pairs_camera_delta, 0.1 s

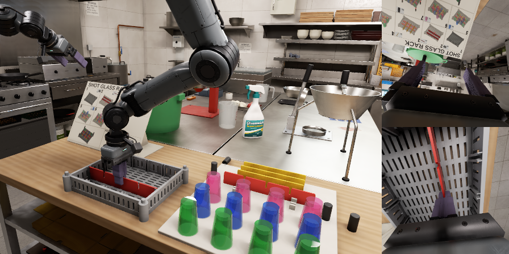R -222 166 822, -2 95 31, -46 27 -84, 3. L -477 -262 1066, 28 40 87, -92 -14 36, 94. Base. Camera 1307, 3 -95 -31

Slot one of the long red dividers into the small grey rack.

R: position x=+1 y=+1 z=+1 rotation rx=+0.3 ry=-0.1 rz=+0.3 grip=+17 | L: position x=+0 y=-1 z=+0 | base forward=+0 left=+0 turn_left=+0.0
